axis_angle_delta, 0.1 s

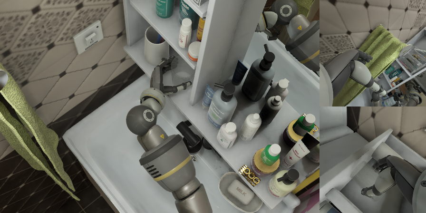R 651 -527 1120, 26 -94 -22, 93 31 -18, 57, tips 13 5 104, 17 75 105, 3 74 105, -11 73 102, -23 73 92. L 380 -80 1507, 29 -94 -14, -95 -30 6, 81, tips 13 10 103, 18 -89 104, 3 -90 105, -11 -90 102, -24 -88 86. Camera 136 -340 2186, 38 -10 -92, -21 -98 2

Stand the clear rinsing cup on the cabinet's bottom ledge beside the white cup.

right position: 0.0 0.0 -0.1; rotation: 0.43 0.90 -0.05 0.1; gripper: 5.9; thumb: 0.0 -0.1 0.0; index: 0.1 0.0 0.0; middle: 0.1 0.0 0.0; ring: 0.1 0.0 0.0; little: 0.0 0.1 0.0
left position: 0.0 0.0 0.0
